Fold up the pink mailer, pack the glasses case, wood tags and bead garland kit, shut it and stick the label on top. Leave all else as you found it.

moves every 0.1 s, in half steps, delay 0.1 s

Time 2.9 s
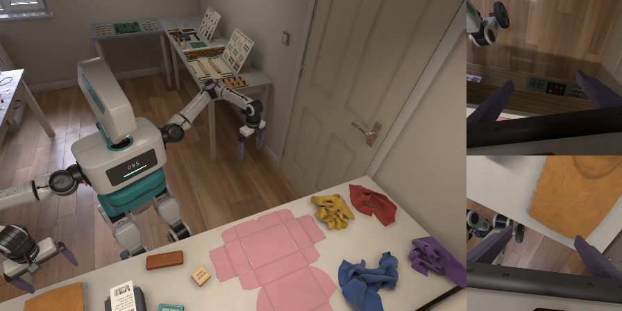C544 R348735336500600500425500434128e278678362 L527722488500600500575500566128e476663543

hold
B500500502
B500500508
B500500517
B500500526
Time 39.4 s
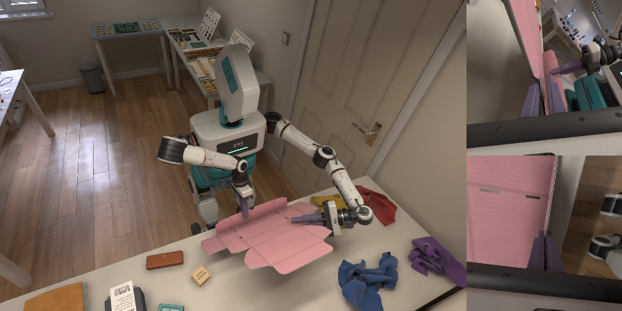C544 R519747408515594470462534586003e455639400 L565726389408537509474421556012e609696456

R499502499 L503504500
hold
L501502499
R498500496501500501500 L504504496497502497500
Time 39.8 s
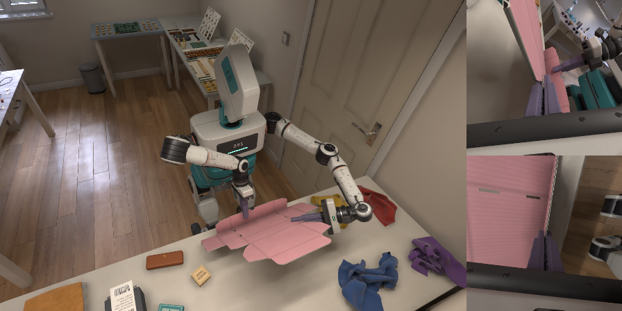C544 R520747408514594469462534586003e456640401 L565727390409540508473426561003e611695457

R501502490504500504500 L507510490491502495500
R505502483509500505500 L512516481481502491500
R509502479510500507500 L516526474474500486500
R512504473513500507500 L519536468467500482500
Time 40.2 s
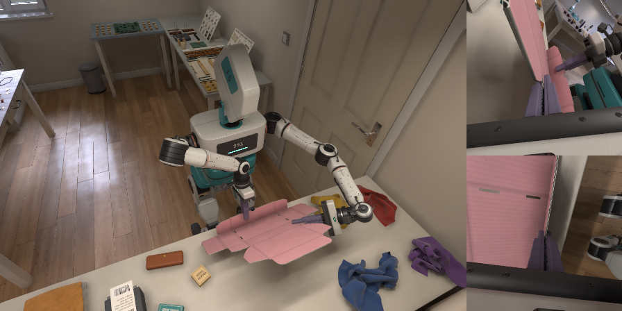C544 R521748405512596473460529587003e455642398 L567729386410544504470433568003e610695457

R515506470516500507500 L522546466461500480500
R515508467516498507500 L522556466458498477500
R515512467516498507500 L520562470457498476500
R515514470516500507500 L518566476457500476500
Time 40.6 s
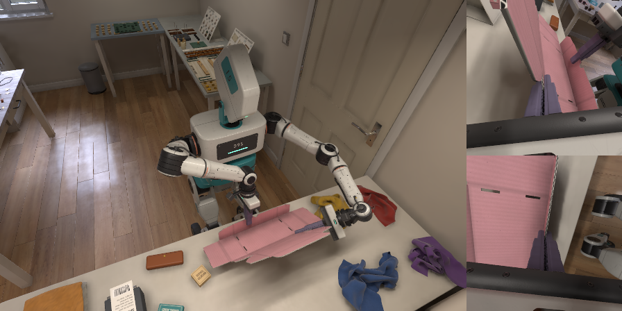C544 R524750399506599486457515589003e454650392 L571739379417554488461459583003e614697462

R512516473513500507500 L514566480458500477500
R511516477511500505500 L510562487464500480500
R510516484509502505500 L507556496470500482500
R505512491506502503500 L503542500478502488500
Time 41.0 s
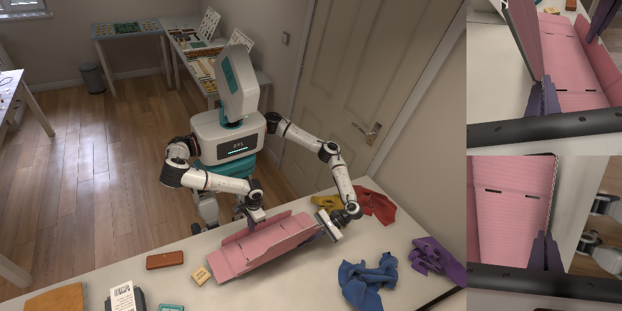C544 R526753394501600498456502590003e457657389 L574752375425559470457490590003e619703471

R501508496503502503500 L500528503486502492500
L497512503
L500506503
hold
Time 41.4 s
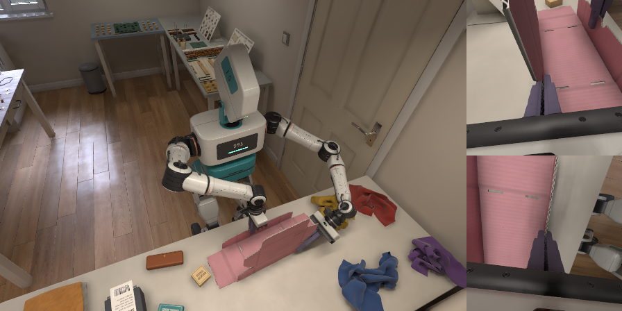C544 R527755393500600501456499590003e457659388 L574757375428560465456500590003e621704473

hold
R507500484491502495527
R513496469486500492537 L499502501
R517492461483502492500e503482508
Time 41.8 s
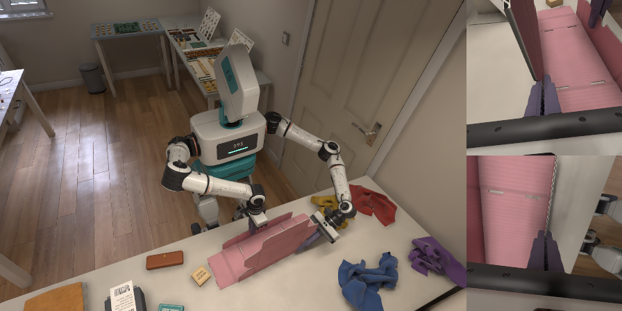C544 R527755392502600497455503589003e457658389 L574757375428560464456501590003e621704473

R519488466483502492500e506480511
R519490466481502491500e504484510
R522498460480500489500e504488507
R523510461480500489500
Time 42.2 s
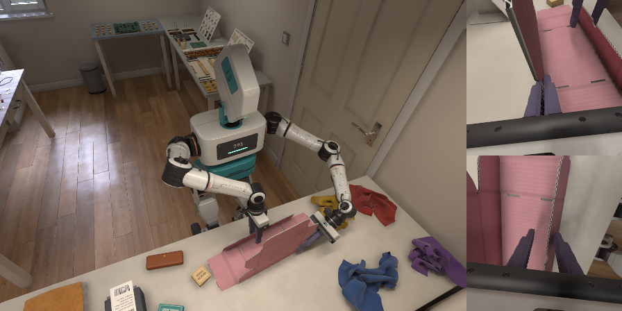C544 R531753383508598483457518588041e458655390 L574757375428560464455501589003e621704473

R520520467481500491500
R512520478487500493500
R507514487491500495500
R505514489496502496500
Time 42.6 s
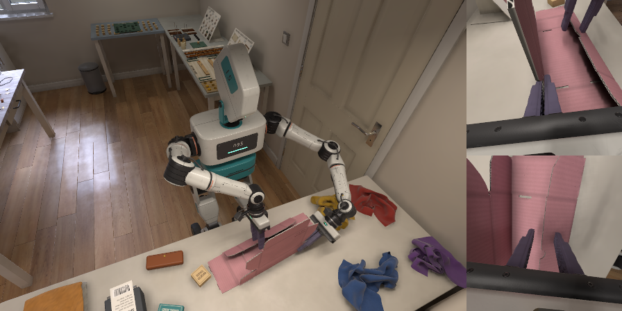C544 R533755380512596475457528586041e459654391 L575757375429560463455501589003e621704474

hold
hold
R503508494499502499500
R493488513509502505500
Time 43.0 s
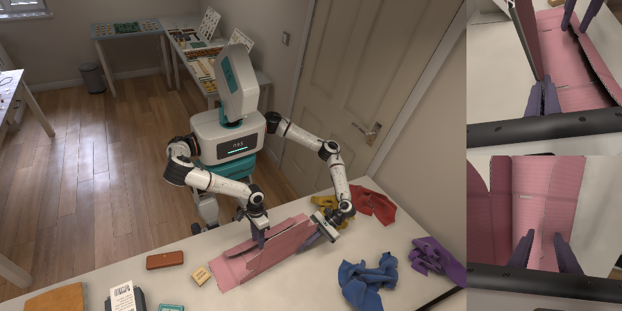C544 R533756379512596475458528586041e459654391 L575757375429560463455501589003e621704474

R478462537520500508493
R450446558532498498500
R424446563538496484478e364502492
R419468544525492468500e330512504
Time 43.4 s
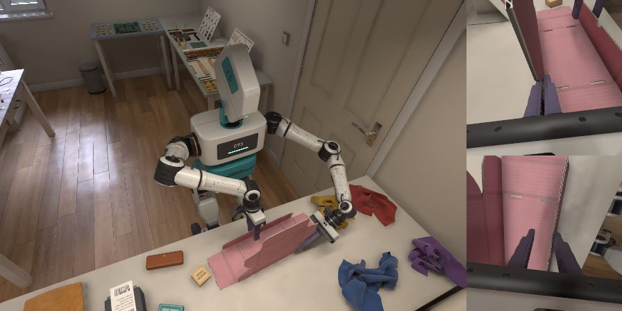C544 R523746390515599496457510590040e442654390 L574757376428560465457500590003e621704473

R426492526510490454467e315538520 L500502500499500499500
R434504517503492450500e316562537
R439506511502492449500e326586555
R444506507502490452495e339610573
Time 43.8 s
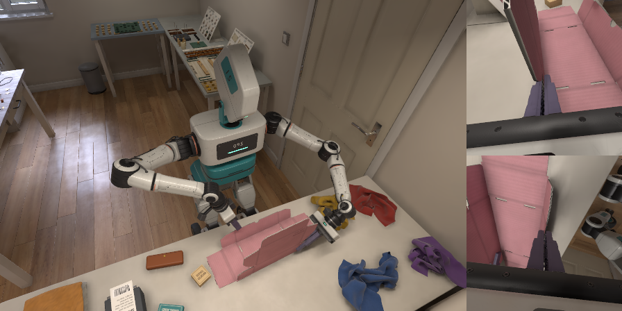C544 R508745393549587502456522587003e403666397 L573757376428560465457500590003e621704473

R450520500507490457500e376620575
R459540488513490460500e417604567
R466552478515490464500e453572546
R479560469512490470500e489542512 Le500496497
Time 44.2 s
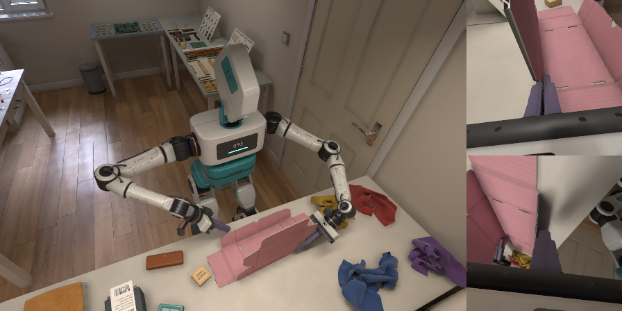C544 R500751392571570511458528586000e385685409 L573757376428560465457500590003e621704473

R496560460508492477500
R510530446504494490500
R521494437501494499500
R544478445499494501500
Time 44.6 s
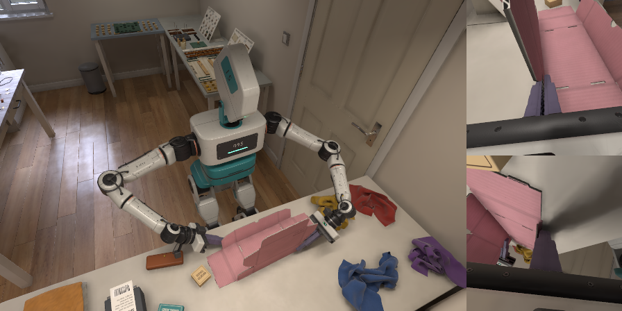C544 R499760382579559519457529586000e386691407 L574757375428560465456500590003e621704473

R564480462499496501500
R573486487497496503500
R571492510496496502500
R556498523497496500500e539488474
